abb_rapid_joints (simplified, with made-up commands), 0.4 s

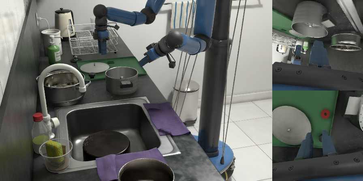R joints -21 30 78 1 -108 7, 572 -24 1047, 0 1 -100, -25 97 1, 24. L joints 43 -2 116 53 -107 -73, 432 308 1085, 49 -59 -64, 76 65 0, 0. Torso joints 836. Base. Camera 806 1721 1630, -21 -88 -43, -97 24 -1
T_ROB_R: MoveAbsJ [-21.1,30.2,78.4,0.5,-108.4,7.1], v10, fine, tool0;
T_ROB_R: g_MoveTo 24.1;
T_ROB_L: MoveAbsJ [42.7,-2.2,115.7,53.1,-106.8,-73.0], v10, fine, tool0;
T_ROB_L: g_MoveTo 0.0;
Set_torso [835.9];
Set_base [0.0,0.0,0.0];

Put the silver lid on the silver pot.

T_ROB_R: MoveAbsJ [-10.9,30.5,73.0,0.2,-103.4,1.0], v300, fine, tool0;
T_ROB_L: MoveAbsJ [42.8,-2.2,115.6,53.1,-106.8,-73.0], v10, fine, tool0;
T_ROB_L: g_MoveTo 0.2;
Set_base [-0.1,0.0,0.0];
